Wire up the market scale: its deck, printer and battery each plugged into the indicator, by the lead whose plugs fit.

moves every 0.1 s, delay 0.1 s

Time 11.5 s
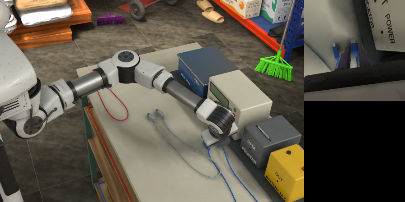C539 R555751499509587548591473532019e478689525

hold
R500500500500500500481
hold
hold
hold
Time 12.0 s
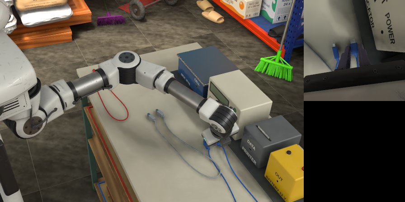C539 R555751500509587548591473532019e478689525

hold
hold
hold
hold
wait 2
R495485496
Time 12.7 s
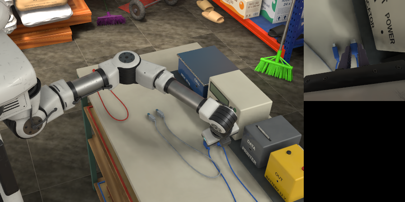C539 R555751500509587548591473532017e478689525

R491471493500502500500
R493467490501511502500
R497474488502521505500
R499478485503526506500
R500479483503528506500
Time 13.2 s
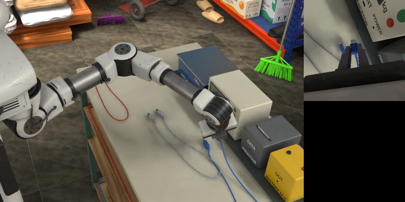C539 R553738494517587547597478507017e475680526

R500484483503528507500e496491502
R500490484503528507500
R501496484503527506500
R501498484503527506500
R500500484503528506500
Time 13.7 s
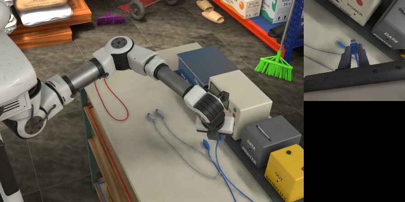C539 R553733485529587540590489458017e473676527

R500500483503528506500
R500500483503528506500
R501501483503527507500
R501502485503527507500
R503503487503527506500
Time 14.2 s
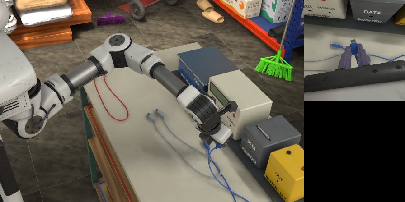C539 R553733477536589528559502419017e472675528

R513509494502521504500
R523517500501513503500
R526519506501506502500
R523516507
R514509506
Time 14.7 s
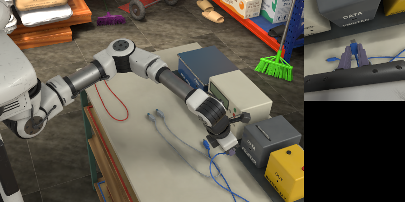C539 R563740477537590522539506408017e475679526

hold
hold
hold
hold
R507499499500501500500
R513499499501502500500
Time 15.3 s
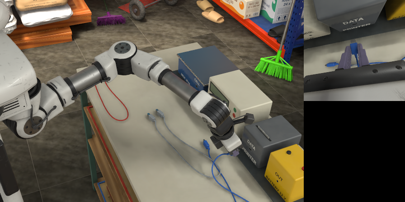C539 R564741477537590522539506408017e476680525

R516500499
R515500499500502500500
R512500501500501500500
R509499502
R507500502
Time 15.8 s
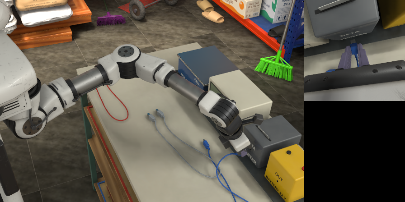C539 R572741477538590522537507407017e479681521

R507500503
R507500504
R508499504
R510499504
R510499504
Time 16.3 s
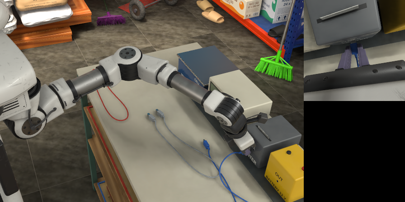C539 R574741479536591522537507407017e480682519

R509499503
R506499502
hold
hold
R502500501e499503503
R499500500
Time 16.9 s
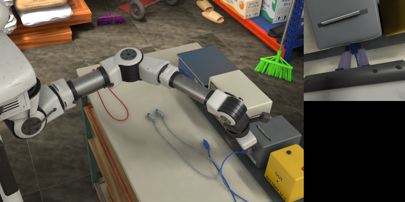C539 R575741479536591522537507408017e481682519

R498500499
hold
hold
R499499499500500500512
hold
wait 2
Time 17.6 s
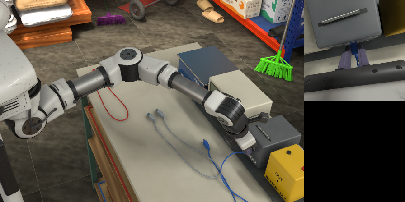C539 R575741479538590522537507407022e480682520

hold
hold
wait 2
R491487496
R482474494500499500490
R478474497498491497500
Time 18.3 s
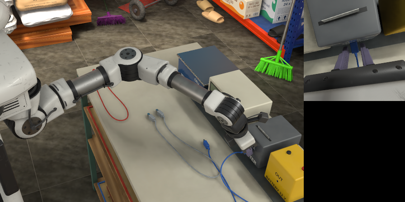C539 R573738478538590522537507407029e479679521

R479484504496482493500
R482494509495476490500
R483499511495473489500
R483501512495472489500
R483500512495472489500e493502509
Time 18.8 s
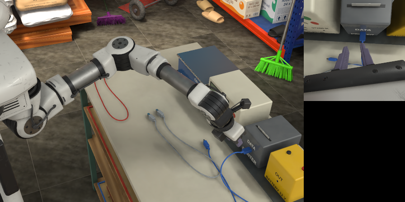C539 R563732481542586530568493427029e474676527

R482500513494472489500e494503508
R482501513494471489500e495504507
R483502513495471488500e496504506
R483505512495472488500e498508505
R482511512495472489500e498509505
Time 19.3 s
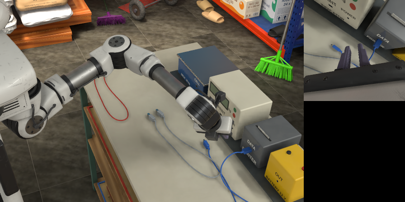C539 R554732488540581544591471471019e471678531

R481517513494472489500e498514506
R481521513495472489500
R483523511495474490500e499509503
R486519508496480492500e499500501
R490514506497486494500e499499501
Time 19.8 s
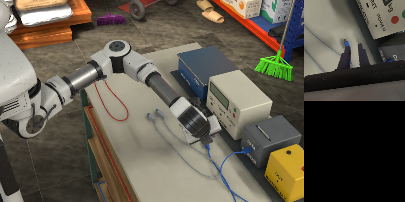C539 R544742494531579553586453518019e470683533

R494507503499492497500
R498503501
hold
hold
R500508501499500500500
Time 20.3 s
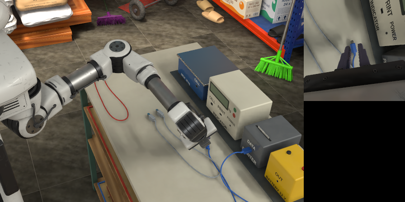C539 R542744495529578555582450527019e470683533

R501516502499499500500
R501517502499499500500
R501512500
R502506501
R505503502
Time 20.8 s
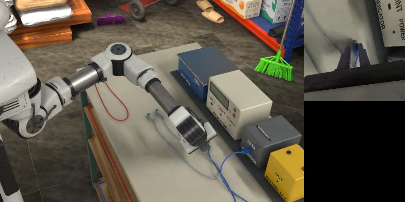C539 R543750495529579555582450529019e471686533

R507503503
R507504502
R504504502499500502500
R502503501498500505500
R501502501497500508500
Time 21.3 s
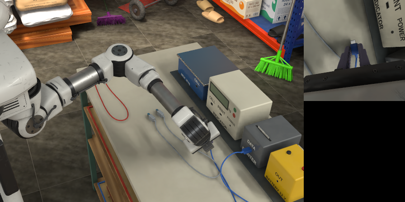C539 R545750496527580554583453530019e471687532

R501502501496500510500
R501503500495500513500
R502503500494500516500
R502503500494500518500
R501503501494500518500e511499486
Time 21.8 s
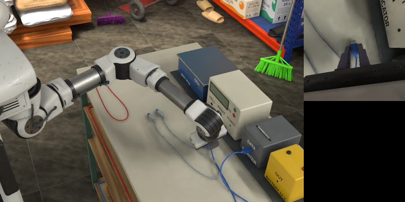C539 R546752497505588546592477533019e475688528

R501502500493500517500e511492484
R501502500494500515500e511490483
R502501500496500509500
hold
hold
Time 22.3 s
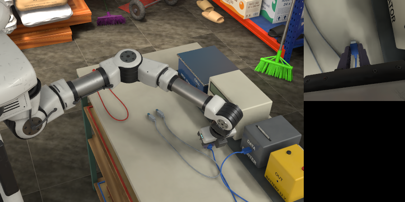C539 R547753497486591539594500534019e479685522

R500499500500500500481
hold
R500500500
hold
hold
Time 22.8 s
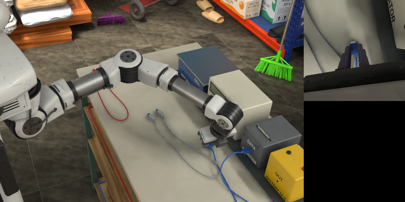C539 R546752497486591539594500534017e479685522

hold
R499485502e498480498
R498470504501502500500e495470499
R497466506500512500500
R496475510500522501500
R495479514500527501500
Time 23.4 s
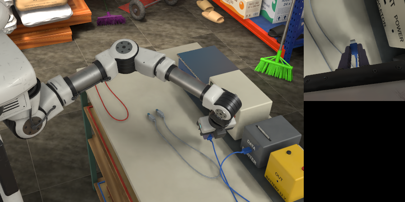C539 R545741499492591541598500518017e475675525

R494480515500529501500
R494484515500529501500e475491524
R494490514500528501500e476498524
R495496513500528501500
R495498513500528500500
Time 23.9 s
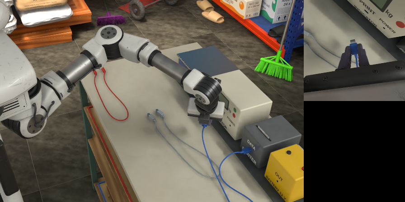C539 R542734507514591539593502462017e462670536

R494500514500528500500
R494500514500529501500
R493501513500529501500
R494501513500529501500
R495501511500528500500
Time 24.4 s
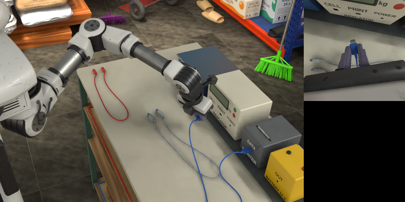C539 R539734514531591526561502421017e447671547

R498503511500527501500
R509510514500521501500
R519516517500513500500
R524519516500506500500
R522516512
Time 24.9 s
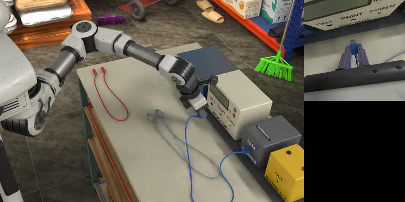C539 R545740521537592517538501408017e443677551

R513509506
hold
R500500500
hold
R502500500
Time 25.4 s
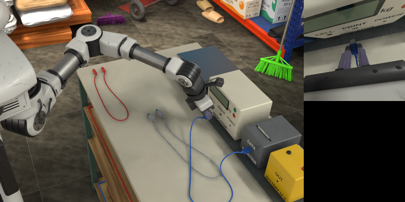C539 R548742522537592517538501408017e445679551

R507498497500501499500
R512497495
R513497497
R511499500500501500500
R509500501
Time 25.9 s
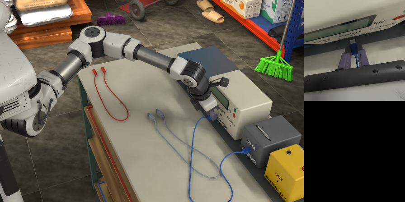C539 R554741521538591516537501407017e449679549

R508500503
R508499503
R508499503
R509499503
R511499504
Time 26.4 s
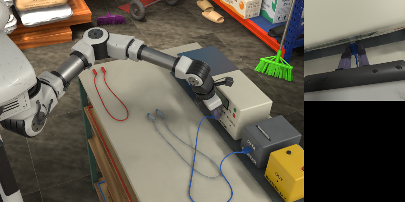C539 R557742522536592516537501407017e452680547

hold
R506499502
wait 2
R503499501
R500500500
R499500499
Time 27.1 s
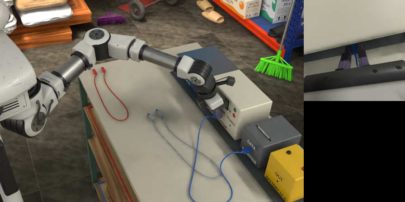C539 R557742523537591516537501407017e452680547

hold
hold
R499500499500500500512
hold
hold
hold
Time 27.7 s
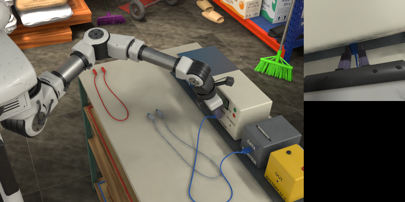C539 R557742522538591516537501407029e452680547

hold
hold
R491486497
R482474494500499499491
R477474496499491497500e481486507
R477485501498483494500
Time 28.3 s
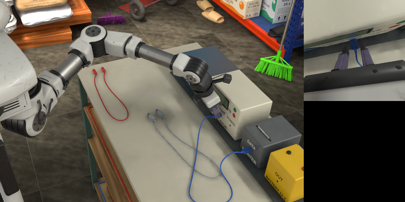C539 R552735521539591517538501408029e447675549

R478495505497476492500
R477500508497473491500
R476502509497471490500
R476503509497471490500
R477502508497471490500
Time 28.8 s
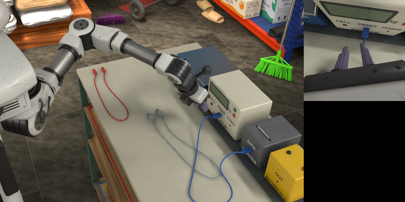C539 R540733524541586531574488434022e438673552

R476502509497471490500e492503504
R476502509497471490500
R475503509497471490500
R476503508497471490500
R476504508497471491500
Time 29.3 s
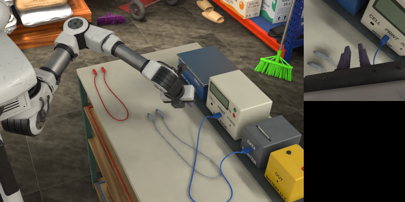C539 R527734529536581547593470480020e434674554

R474507509497471491500
R471511509497471490500
R465516510497472490500
R462520511498474491500
R467518510498478493500e486508506
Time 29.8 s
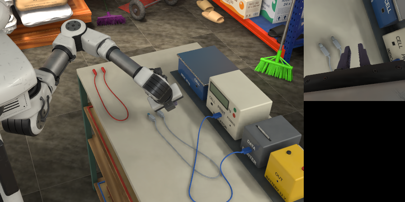C539 R512739533522578558584454529020e429679557

R476514507498484495500e491495501
R488507503499491497500
R496503501
hold
hold
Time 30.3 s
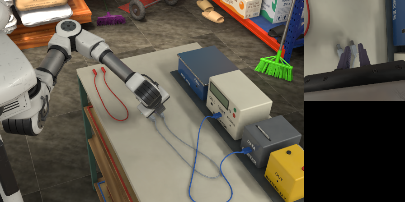C539 R503744536516578560573450546020e426678557

R501507497500496500500
R502514496500493500500e516500496
R502516497500494500500e515495495
R501511500e508492496
R502505502
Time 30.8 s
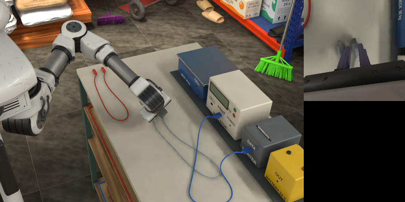C539 R504749535511578561570450551020e432677556

R504502504
R506503505
R506503505499500501500
R504503503498500502500
R503503502497500504500
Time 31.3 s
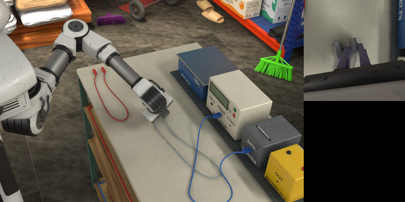C539 R506750537511579561570450551020e433677555

R502503501495500506500
R501502501493500509500
R501502501491501512500
R501502501490501514500
R501502500489500514500
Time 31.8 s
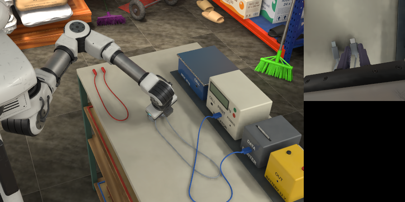C539 R507751537499586552577468556020e435678555

R501502500488500515500
R501503501488500515500
R501503501490500514500e515502494
R501501500494500508500
R501500500498500503500
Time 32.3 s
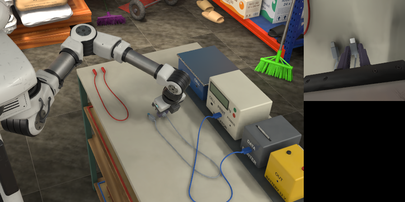C539 R508752538476591535581499559020e441679553

hold
R500500500500500500480
hold
hold
hold
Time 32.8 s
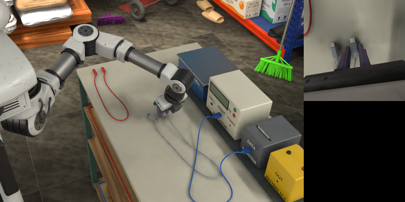C539 R508752537475591534581500559017e441679553

hold
hold
R501484500
R502470500500503500500
R505469499500512500500
R508477499500523501500
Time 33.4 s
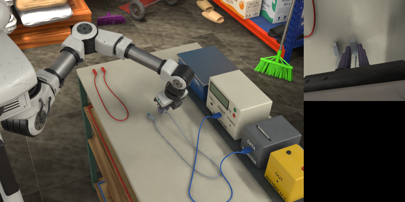C539 R508744538476591535583500556017e440674552

R512481499501529501500
R513481498501530501500
R513484497501529501500
R513489498500529501500
R513494498500530500500
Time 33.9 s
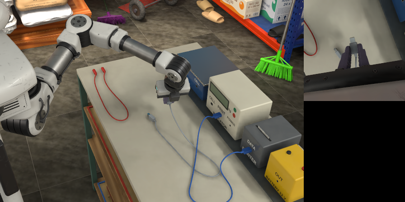C539 R515735537495590543600501508017e437669552

R512497497500530500500
R512499496500530501500
R513500496501530501500
R513501497501530501500
R512500496500530501500
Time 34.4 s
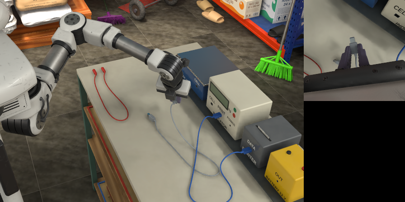C539 R521734535517590540590502456017e431669554

R512500495500529500500
R512500496500529500500
R512501496500530501500
R513503497500529501500
R521509501500522500500
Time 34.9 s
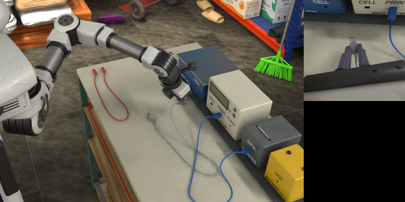C539 R527734532534590525554503416017e426673556

R528516507501514500500
R530519510501507500500
R525516510
R514509506
R505503502
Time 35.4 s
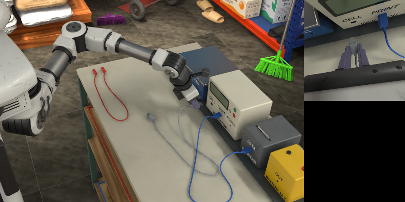C539 R540742536538590519538503408017e433679556

hold
hold
R506499498499500500500
R512499496
R514499497
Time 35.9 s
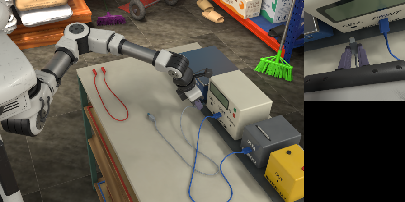C539 R543742535539590519538503408017e436680555

R512499499
R509499501
R507500502e505506499
R507500503e505506499
R507500503e504504499
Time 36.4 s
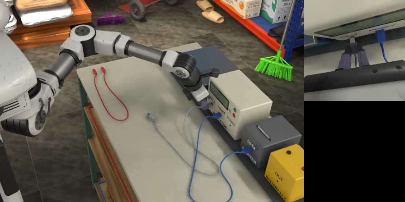C539 R548742536538590518538503408017e440682554

R508499503e505501498
R509499503e505501498
R509500503e505502498
R510500504500501499500e505502498
hold
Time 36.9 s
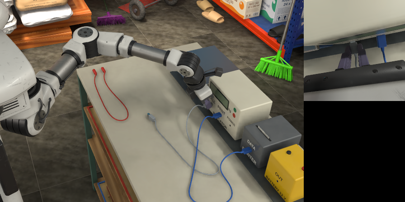C539 R551742537537591518538503407017e442682553

hold
R502500500
R499500499
R498500499
hold
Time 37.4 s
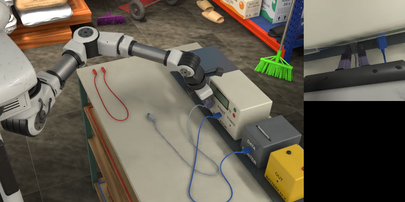C539 R551742537538591518538503407017e442682553

hold
R499499499500500500512
hold
hold
hold
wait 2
